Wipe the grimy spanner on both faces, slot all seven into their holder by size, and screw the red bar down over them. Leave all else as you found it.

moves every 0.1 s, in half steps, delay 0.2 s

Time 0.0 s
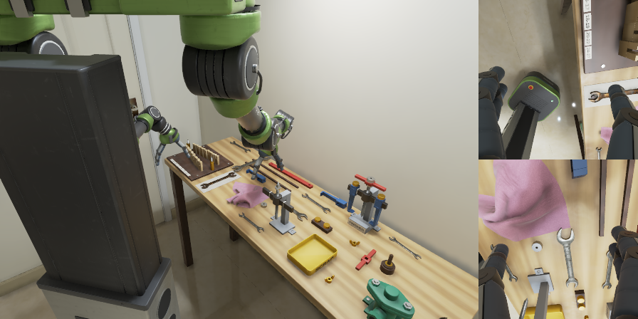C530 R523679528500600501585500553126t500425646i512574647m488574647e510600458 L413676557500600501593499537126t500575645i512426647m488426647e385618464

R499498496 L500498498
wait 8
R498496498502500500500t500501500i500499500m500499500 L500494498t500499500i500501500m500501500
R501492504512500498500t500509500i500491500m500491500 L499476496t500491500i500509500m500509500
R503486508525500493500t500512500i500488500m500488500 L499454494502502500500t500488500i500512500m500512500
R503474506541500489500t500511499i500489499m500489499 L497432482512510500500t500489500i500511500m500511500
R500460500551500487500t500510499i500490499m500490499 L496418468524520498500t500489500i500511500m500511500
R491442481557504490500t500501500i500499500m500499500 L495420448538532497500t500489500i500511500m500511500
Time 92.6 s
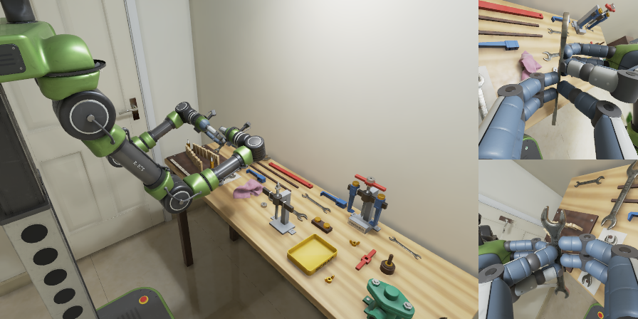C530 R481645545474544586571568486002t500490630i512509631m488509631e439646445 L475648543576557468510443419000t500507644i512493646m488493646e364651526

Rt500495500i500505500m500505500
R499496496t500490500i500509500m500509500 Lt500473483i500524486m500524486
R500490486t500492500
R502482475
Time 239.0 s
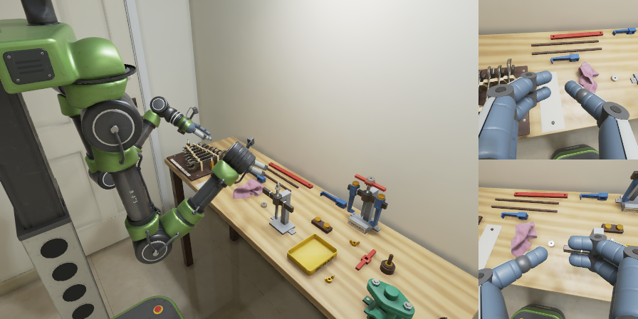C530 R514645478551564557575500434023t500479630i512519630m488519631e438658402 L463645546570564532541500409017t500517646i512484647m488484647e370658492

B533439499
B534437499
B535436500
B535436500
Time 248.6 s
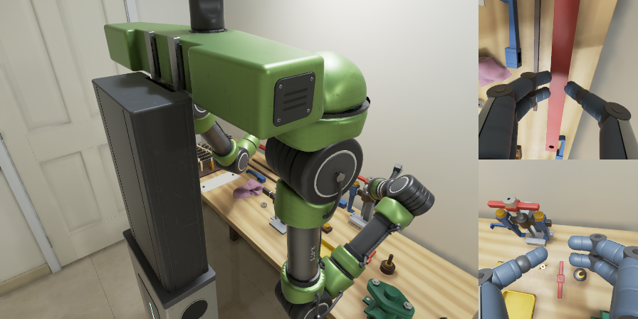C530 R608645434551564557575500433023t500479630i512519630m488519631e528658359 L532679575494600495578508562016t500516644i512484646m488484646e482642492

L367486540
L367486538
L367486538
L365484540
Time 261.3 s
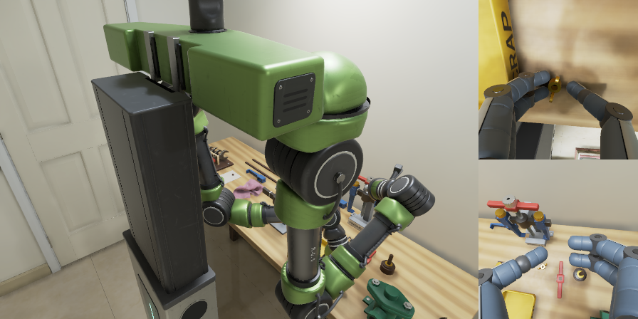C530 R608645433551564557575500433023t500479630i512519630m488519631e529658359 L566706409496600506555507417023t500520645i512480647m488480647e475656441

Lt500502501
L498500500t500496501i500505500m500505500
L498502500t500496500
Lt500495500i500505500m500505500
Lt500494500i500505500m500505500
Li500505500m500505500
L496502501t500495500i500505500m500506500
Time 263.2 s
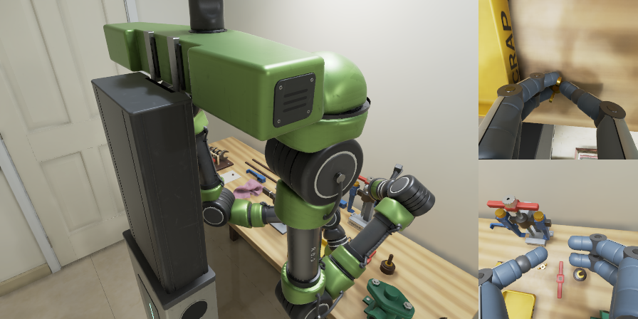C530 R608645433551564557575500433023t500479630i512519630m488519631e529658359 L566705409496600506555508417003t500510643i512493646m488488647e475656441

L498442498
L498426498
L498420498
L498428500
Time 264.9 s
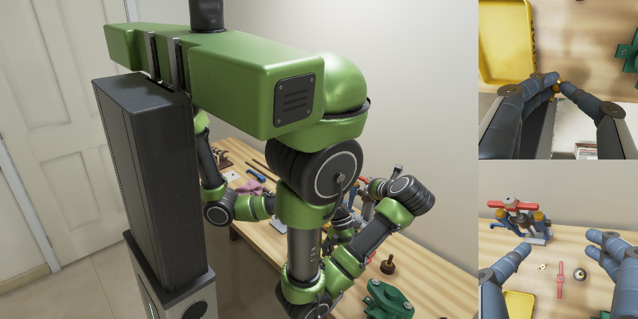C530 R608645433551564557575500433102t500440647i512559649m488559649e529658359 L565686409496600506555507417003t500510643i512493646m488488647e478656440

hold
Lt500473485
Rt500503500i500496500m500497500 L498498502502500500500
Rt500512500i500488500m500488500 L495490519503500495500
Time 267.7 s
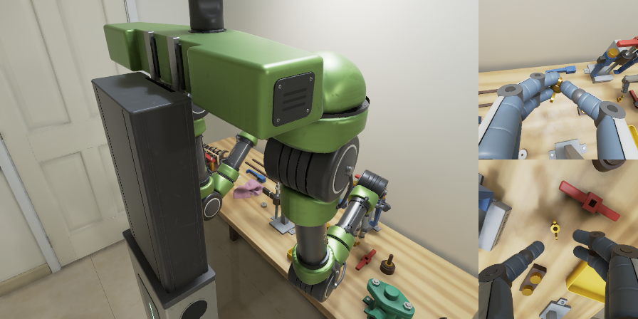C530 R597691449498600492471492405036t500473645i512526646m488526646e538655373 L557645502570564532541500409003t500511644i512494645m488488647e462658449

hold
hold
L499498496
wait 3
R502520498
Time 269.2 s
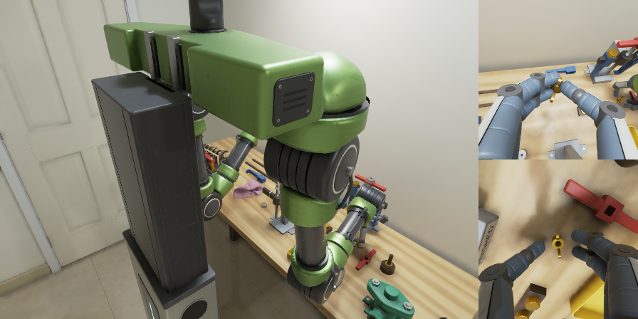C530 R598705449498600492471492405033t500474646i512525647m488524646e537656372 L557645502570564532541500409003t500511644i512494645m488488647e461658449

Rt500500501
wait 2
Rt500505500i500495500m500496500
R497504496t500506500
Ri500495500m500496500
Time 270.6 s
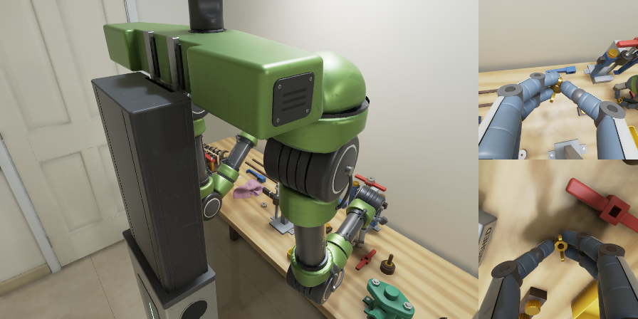C530 R598706449498600493471493404009t500487646i512512647m488515647e537656372 L557645502570564532541500409003t500511644i512494645m488488647e461658449

Rt500519490i500487493m500486494
R500498498t500529484i500480489m500477490
R500492498t500528483i500480489m500476489
R500484498t500521489i500484492m500480491
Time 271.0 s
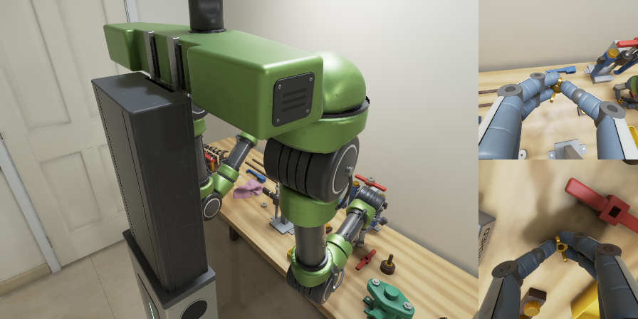C530 R598706449498600493471492405004t500491644i512508646m488514646e537656372 L557645502570564532541500409003t500511644i512494645m488488647e461658449

R498476498t500519491i500485493
R498462498
R498444498t500519490m500480491 Lt500474486i500522487m500530482
R502416498501496496500
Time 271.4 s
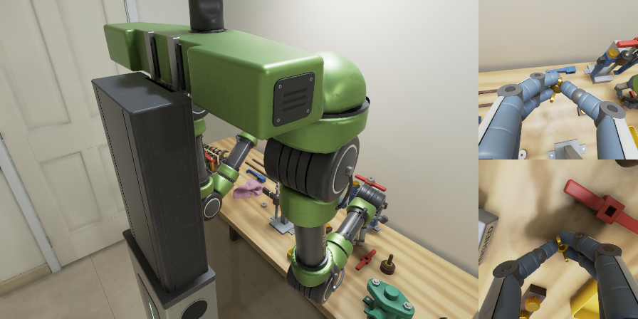C530 R598703449498600492471492405004t500491644i512509646m488514646e537656372 L557645502570564532541500409003t500511644i512494645m488488647e461658449

R503396491505488491500
R507384482508470476500
R510384474514452463500t500521489i500484492m500479491
R512392465518440454500t500523487i500481491m500476489
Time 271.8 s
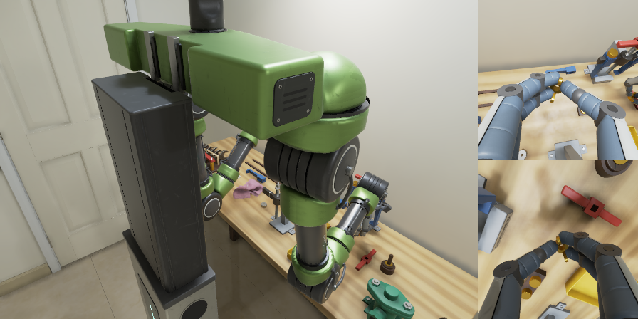C530 R599687448504600495477496403004t500491644i512509646m488514646e537656372 L557645502570564532541500409003t500511644i512494645m488489646e461658449

R514402463520436450500t500526484i500479489m500474487 L497498496
R515410461519434448500t500527483i500478488m500473486
R518412462519434446500
R518414462521432446500
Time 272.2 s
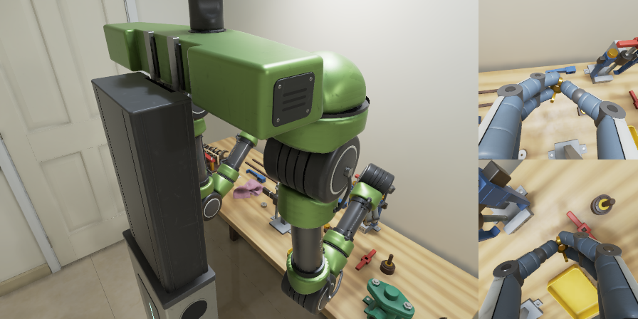C530 R602668442534593515519508402003t500491644i512508646m488514646e532657365 L557645502570564532541500409003t500511644i512494645m488489646e461658449

R518414464521434447500
R518418464520436450500
R518422466518440452500
R515436471515450459500
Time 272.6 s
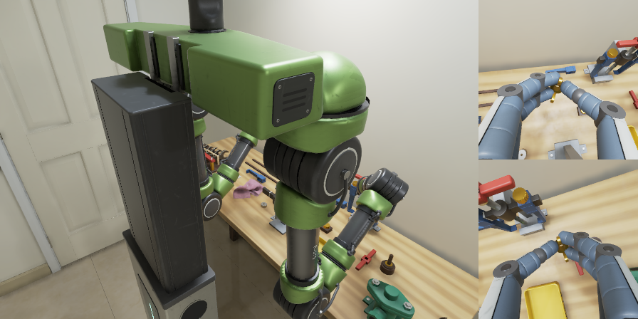C530 R605655437548579538553508416003t500491644i512508646m488514646e527658359 L557645502570564532541500409003t500511644i512494645m488489646e461658449

R512450478512460467500
R506470487507476481500
R503484493
hold
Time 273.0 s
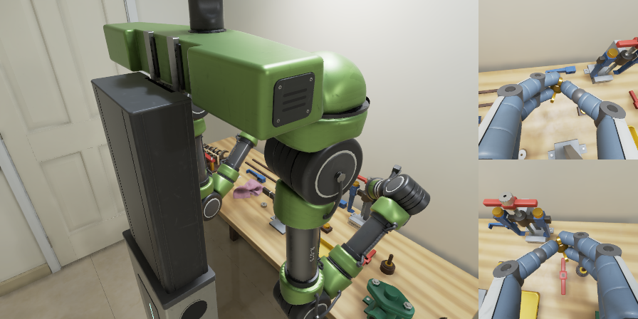C530 R608645433551565557574501432003t500491644i512508646m488514646e528658359 L557645502570564532541500409003t500511644i512494645m488489646e461658449

hold
hold
hold
Rt500526485m500472486 B499503500
B498508500
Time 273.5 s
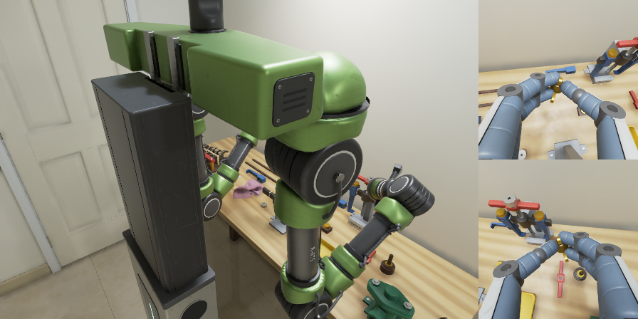C530 R608645433551564557575500433003t500491644i512508646m488514646e529658359 L557645502570564532541500409003t500511644i512494645m488489646e461658449

B496515500
B495521500
B493526500
B492532500
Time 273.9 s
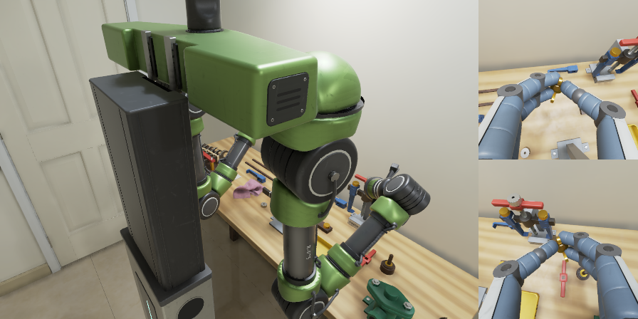C530 R604645436551564557575500433003t500491644i512508646m488514646e524658362 L553645505570564532541500409003t500511644i512494645m488489646e457658452

B491537500
B490542500
B488547500
B487552500
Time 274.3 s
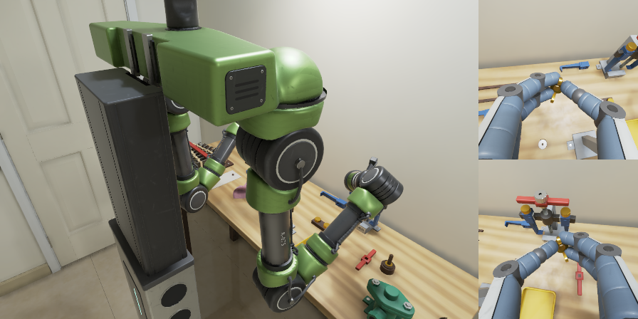C530 R592645447551564557575500433003t500491644i512508646m488514646e512658372 L541645515570564532541500409003t500511644i512494645m488489646e445658462

B486556501
B485559501
B484563500
Rt500525485m500472485 B483566500
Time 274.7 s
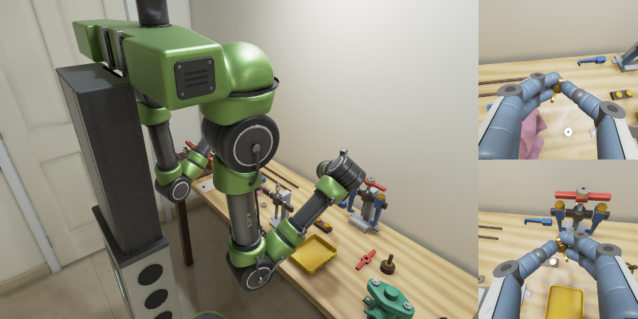C530 R570645465551564557575500434003t500491644i512508646m488514646e494658388 L520645533570564532541500409003t500511644i512494645m488489646e426658478

B482568500
B482570500
B482572500
B482573501
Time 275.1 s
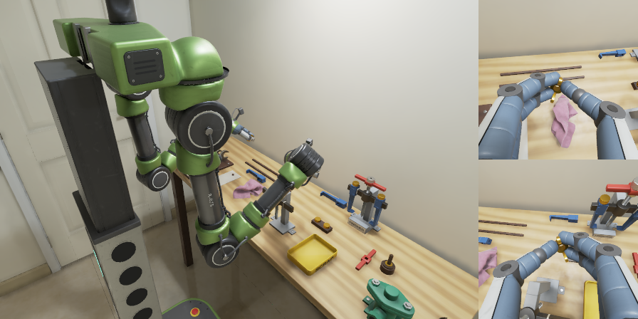C530 R550645481551564557575500433003t500491644i512508646m488514646e471658406 L499645549570564532541500409003t500511644i512494645m488489646e403658497

L498500500 B482573501
B482573500
B481573500
B481572500
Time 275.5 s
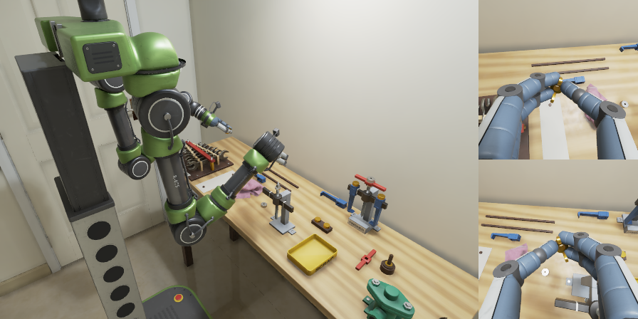C530 R525645502551564557575500434003t500491644i512508646m488514646e446658427 L474645570570564532542500409003t500511644i512494645m488489646e379658517

B482570500
B483568500
B484565501
B484563501
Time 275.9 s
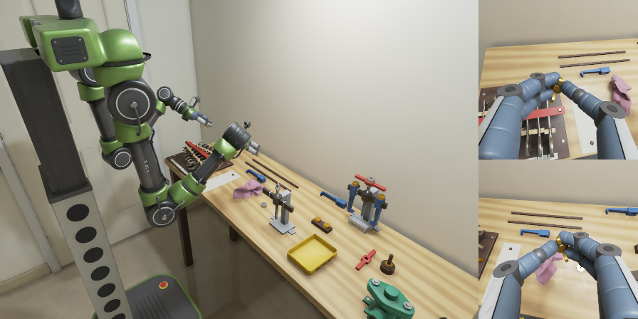C530 R501645522551564557575500434003t500491644i512508646m488514646e422658447 L450645590570564532541500409003t500511644i512494645m488489646e354658537

Rt500525486m500471484 B485559500
B486556500
B487551500
B488547500
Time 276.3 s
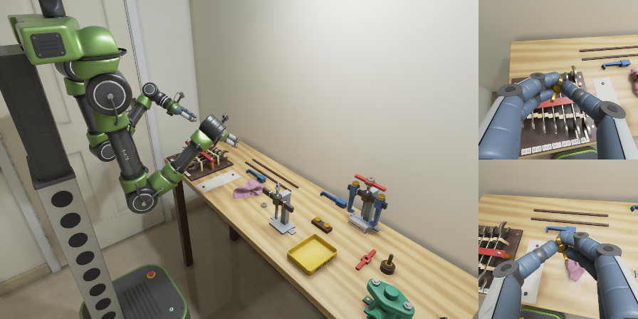C530 R480645539551564557575500434003t500491644i512508646m488514646e402658463 L430645607570564532542500409003t500511644i512494645m488489646e334658553

B489542500
B491537500
B492531500
B494526500
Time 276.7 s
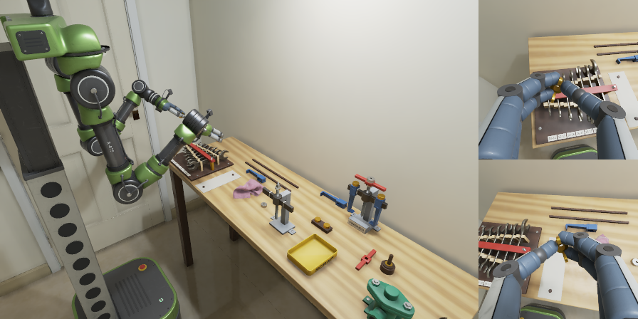C530 R466645551551564557575500434003t500491644i512508646m488514646e387658475 L415645619570564532542500409003t500511644i512494645m488489646e319658565

B495520500
B496514500
B498508500
hold
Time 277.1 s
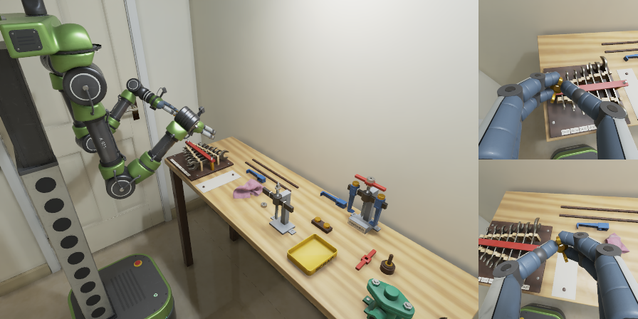C530 R459645557551564557575500434003t500491644i512508646m488514646e380658481 L408645625570564532542500409003t500511644i512494645m488489646e312658571

hold
hold
hold
hold
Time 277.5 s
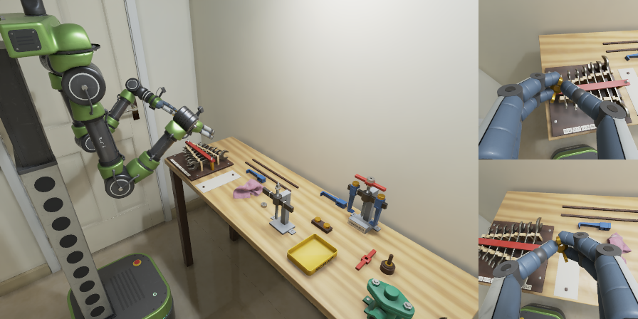C530 R459645557551564557575500434003t500491644i512508646m488514646e379658482 L408645625570564532542500409003t500511644i512494645m488489646e312658572

hold
hold
hold
hold
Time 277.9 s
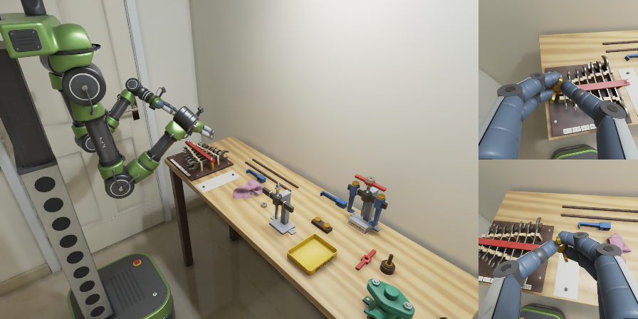C530 R458645557551564557575500434003t500491644i512508646m488514646e379658482 L407645625570564532542500409003t500511644i512494645m488489646e312658572

L516506485495492505500
L533516470488484512500
L556526447479472520500
L573536432472464525500
L588542421467458530500
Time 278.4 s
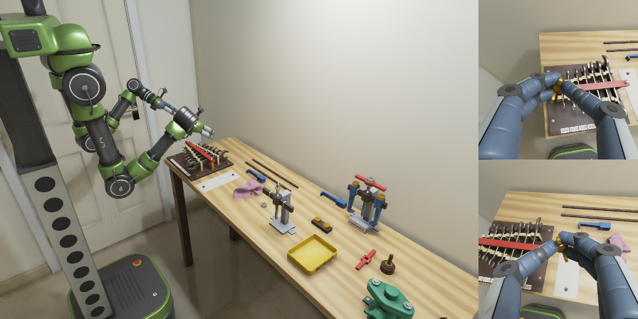C530 R458645557551564557575500434003t500491644i512508646m488514646e379658482 L411647622565568533547498412003t500511644i512494645m488489646e313658572

L595546416465454533500
L598546413466452535500
L598546413466452535500
L598546413463452533500
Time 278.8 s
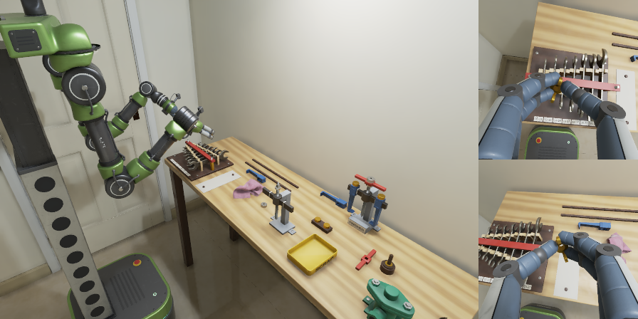C530 R458645557551564557575500434003t500491644i512508646m488514646e379658482 L427656608539586532571494429003t500511644i512494645m488489646e326656575

L598548413463452533500
Rt500524487m500471483 L596550414463452533500
L595550416465454533500
L585556420467458530500
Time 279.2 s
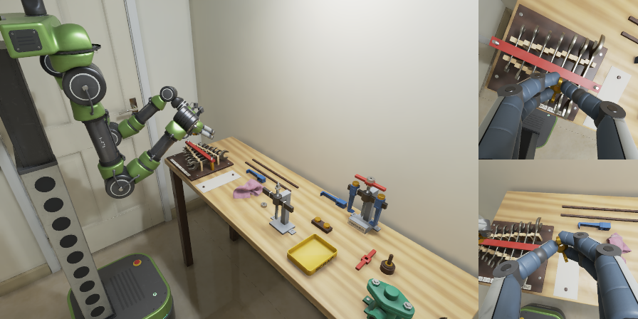C530 R458645557551564557575500434003t500491644i512508646m488514646e379658482 L444665593512597520588498453003t500511644i512494645m488489646e345650575

L572560424472462525500
Rt500526485m500472484 L542560440480474516500
L517554458
L498536478
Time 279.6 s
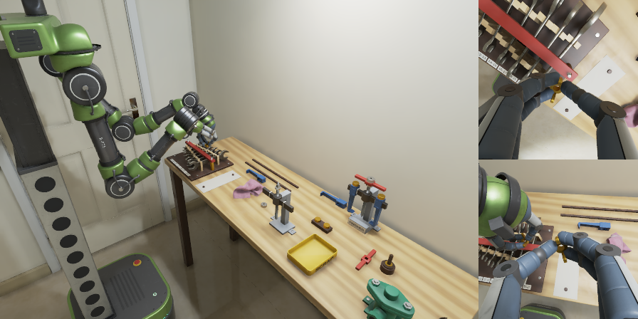C530 R459645557551564557575500434003t500490645i512508645m488513645e379658482 L456674581494600505596507472003t500511644i512494645m488489646e360642573

L494518491
hold
hold
hold
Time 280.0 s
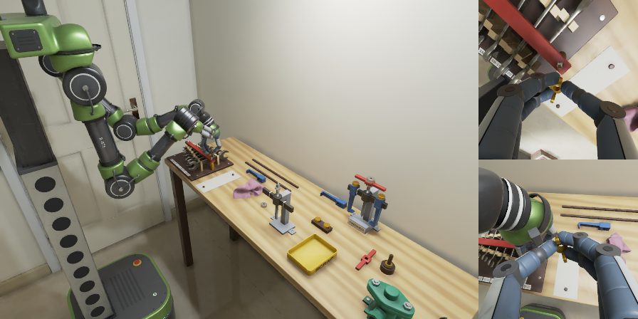C530 R458645557551564557575500434003t500490644i512508645m488513645e379658482 L456679576492600502597508475003t500511644i512494645m488489646e360642572

hold
hold
hold
L494496501
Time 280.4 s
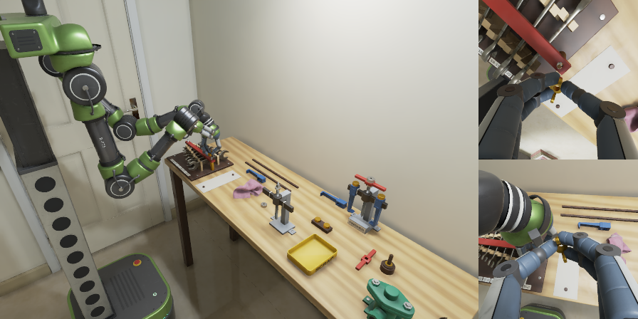C530 R459645557551564557575500434003t500490644i512508645m488513645e379658482 L457680576493600502597508475003t500511644i512494645m488489646e360643572

hold
hold
Li500521488m500530482
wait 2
L500504510498500500500
L503508518494500499500
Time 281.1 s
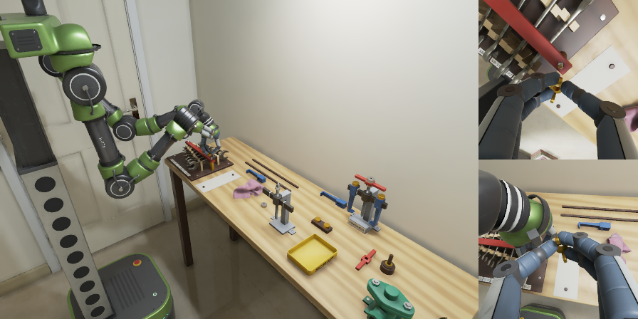C530 R458645557551564557575500434003t500490644i512508645m488513645e379658482 L456679576493600502597508475003t500511644i512494645m488489646e359643572

L504512524491500497500
L504514524
L503514518495500497500
L500514512
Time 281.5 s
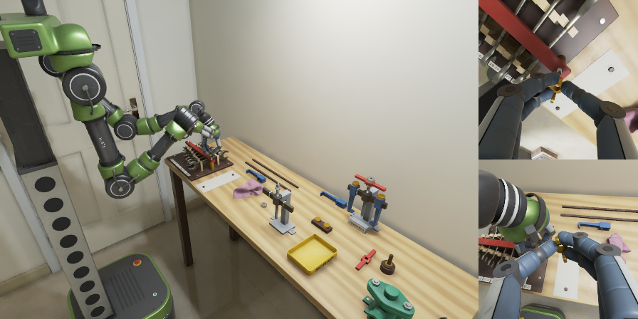C530 R459645557551564557575500434003t500490644i512508645m488513645e379658482 L457681580493600499597506475003t500511644i512494645m488489646e360642574

L499514506
L498514502
L498514500
L498514498
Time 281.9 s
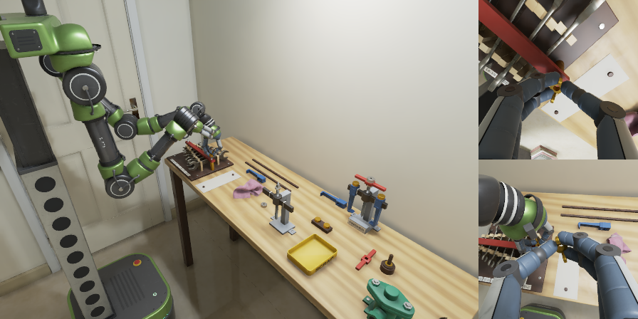C530 R458645557551564557575500434003t500490644i512508645m488513645e379658482 L458684581494600498597505475003t500511644i512494645m488489646e359642575

L496514499
L496516499
L498510500
hold
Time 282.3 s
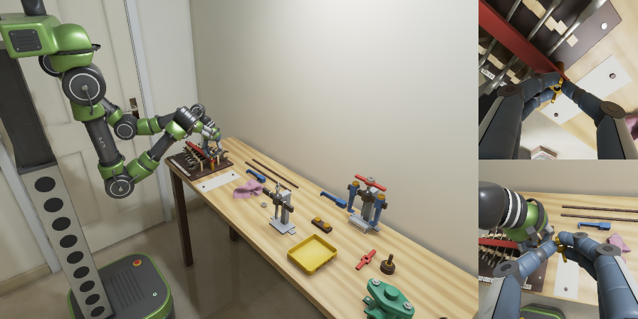C530 R458645557551564557575500434003t500490644i512508645m488513645e379658482 L458687581494600498597505475003t500512644i512494645m488489646e359643575

hold
hold
hold
L498502500500514500500
L498502500500532500500
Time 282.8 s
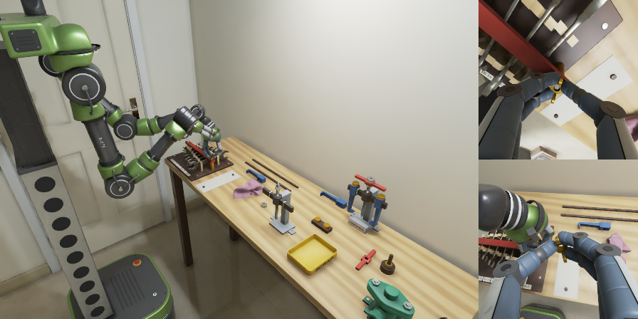C530 R458645557551564557575500434003t500490644i512508645m488513645e379658482 L457687581494600498597505475003t500512644i512494645m488489646e359643575

L498502498500558500500
L500502498500578500500
L498502498498596500500
L497502496498604500500
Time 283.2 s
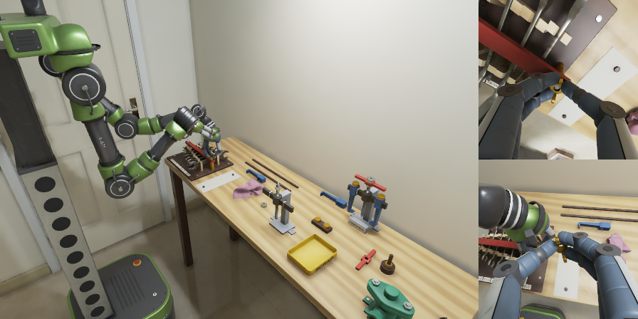C530 R458645557551564557575500434003t500490644i512508645m488513645e379658482 L458687581494600500586505450003t500512644i512494645m488489646e361641576

L497502496498610500500
L497502496500610500500
L495502497498602500500
L495502497498590500500
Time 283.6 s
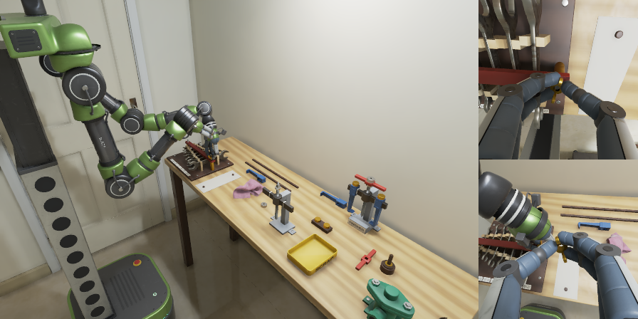C530 R458645557551564557575500434003t500490644i512508645m488513645e379658482 L458687580494600503542506409003t500512644i512494645m488489646e368635579

L496502499498570500500
L496502499500552500500
L496502499500530500500
hold
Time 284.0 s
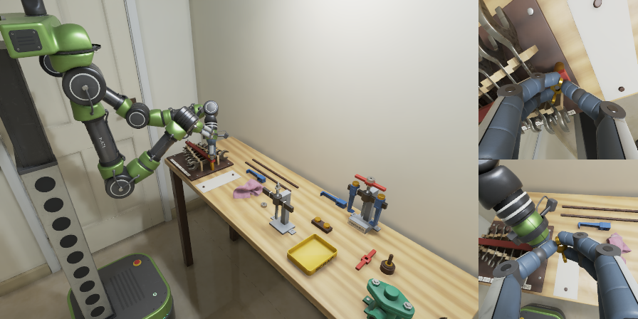C530 R458645557551564557575500434003t500490644i512508645m488513645e379658482 L457687580496600505499505400003t500512644i512494645m488489646e374630580

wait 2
Lt500479490i500516492m500523488
Lt500493497i500505498m500508497
L496502501t500501500i500499500m500499500
Lt500502500i500498500m500498500
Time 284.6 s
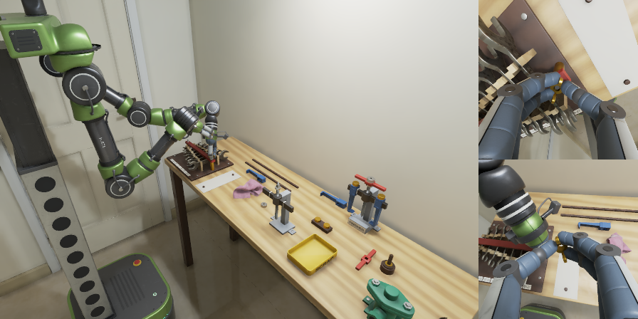C530 R458645557551564557575500434003t500490644i512508645m488513645e379658482 L457687580496600505493505400006t500514645i512493645m488488646e375629580

Lt500503500i500497500m500497500
Lt500503500i500496500m500496500
Lt500513500i500482501m500487500
Lt500518500i500473500m500484500
Lt500518501i500480501
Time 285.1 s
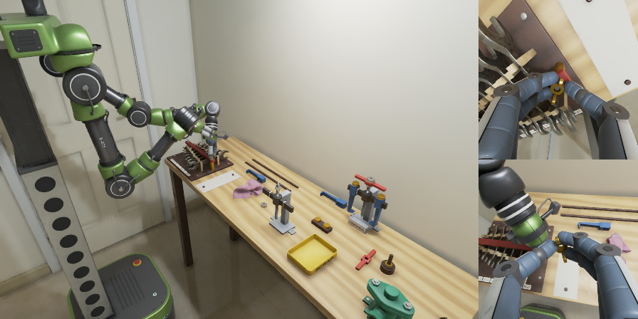C530 R459645557551564557575500434003t500490644i512508645m488513645e379658482 L457687580496600505493505400024t500522645i512483646m488479646e375629580

Lt500507500i500491500
Lt500501500
L496496503t500498500i500501500
L495494507
L492492510
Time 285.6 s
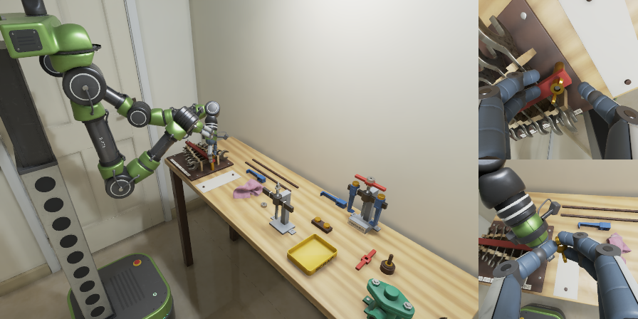C530 R458645557551564557575500434003t500490644i512508645m488513645e379658482 L457687580496600505493505400047t500533645i512469646m488470646e375629580

L490490512
L488490514
L490488514
L490490514
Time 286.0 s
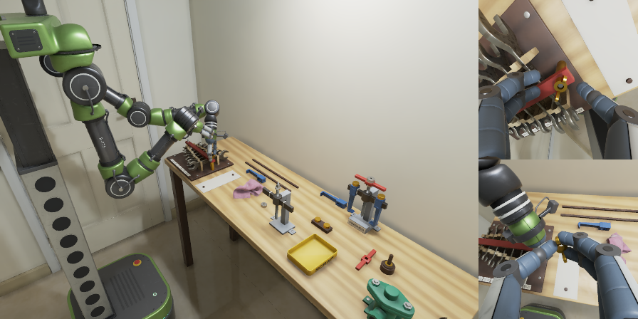C530 R458645557551564557575500434003t500490644i512508645m488513645e379658482 L456686582496600505493505400045t500532645i512469646m488470646e374629580

L490492512
L488494512
L486496513
L485498519
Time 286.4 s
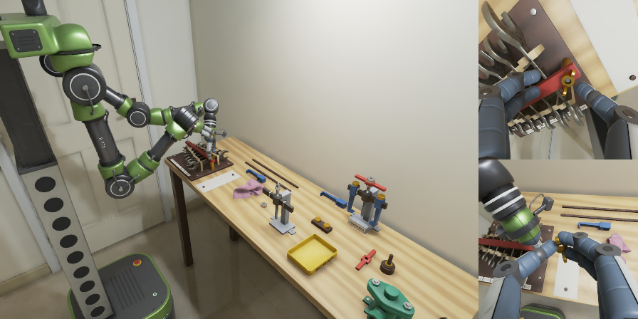C530 R458645557551564557575500434003t500490644i512508645m488513645e379658482 L455685584496600505493505400045t500532645i512469646m488470646e373630581

L484498525
L492498534
L501498538
L515498536
